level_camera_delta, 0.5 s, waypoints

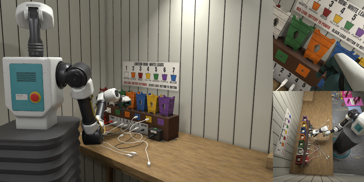R -84 352 1599, 12 88 46, 51 -45 73, 11, tips 15 29 125, 15 65 125, 7 43 74, -10 41 66, -22 39 59. Base. Camera 530, 0 14 99, 100 0 0

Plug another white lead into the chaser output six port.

R492525481490450457501t500500500i500500500m500500500r500500499l500501500 B500500500
